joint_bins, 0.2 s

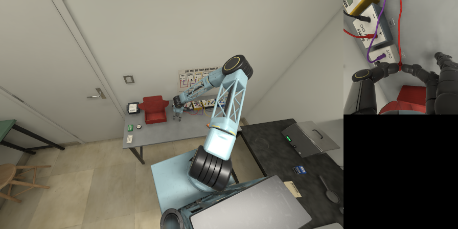R joints 47 68 44 116 61 -44 116, 693 -143 73, 33 -18 -93, -77 51 -38, 4, tips 0 -16 159, 30 95 176, 0 11 161, -30 94 177. Torso joints 682. Camera 10 179 1025, 56 -20 -80, -34 -94 0

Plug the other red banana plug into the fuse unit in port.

117 125 122 131 117 116 122 0 128 128 128 128 128 128 128 128 128 128 128 128 128
